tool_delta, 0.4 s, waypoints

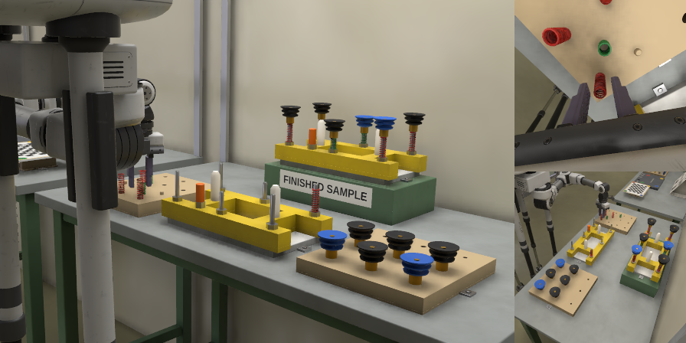R -283 364 1564, 0 100 0, 92 0 39, 32. Base. Camera 407, 0 21 98, 100 -2 0

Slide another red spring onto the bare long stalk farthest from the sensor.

R499500509500500501500 B500500500
